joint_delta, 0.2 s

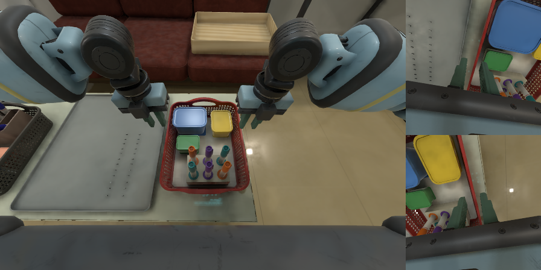R joints 128 37 -77 114 87 -96 75, 538 -134 137, -1 5 -100, 1 -100 -5, 26. L joints 137 39 -88 113 91 -88 75, 543 136 139, 1 -7 -100, 1 -100 7, 24. Torso joints 27. Base. Head 0 60. Camera 310 0 468, 50 0 -87, 0 -100 0

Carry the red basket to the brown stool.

R466509494523473535510499 L473502488520473539517500 B500500500 E500500
